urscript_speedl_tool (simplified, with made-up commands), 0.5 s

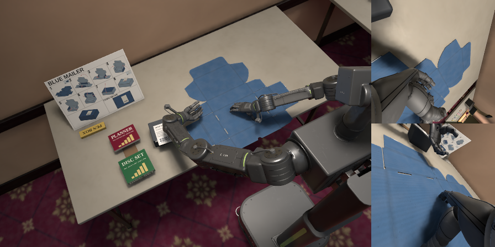R 189 1354 799, -1 100 1, -88 -2 47, 81, tips 13 -31 89, 18 110 90, 4 112 90, -11 111 88, -26 105 69. L -43 1230 811, 77 -19 60, -5 -97 -24, 50, tips 13 -8 104, 17 -71 105, 3 -71 105, -11 -72 102, -23 -73 92. Base. Camera 2112, -8 87 49, 100 9 0

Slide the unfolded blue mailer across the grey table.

right: speedl(in_tool([0.048, -0.107, 0.001, 0.01, 0.00, 0.06]), a=5)
right: rq_move(0)
right: set_thumb([0.000, 0.000, 0.000])
right: set_index([0.000, 0.000, 0.000])
right: set_middle([0.000, 0.000, 0.000])
right: set_ring([0.000, 0.000, 0.000])
right: set_little([0.000, 0.000, 0.000])
left: speedl(in_tool([-0.001, 0.001, 0.000, 0.00, 0.00, 0.00]), a=5)
left: rq_move(96)
left: set_thumb([0.000, 0.000, 0.000])
left: set_index([0.000, 0.000, 0.000])
left: set_middle([0.000, 0.000, 0.000])
left: set_ring([0.000, 0.000, 0.000])
left: set_little([0.000, 0.000, 0.000])
set_base([0.000, 0.000, 0.000])
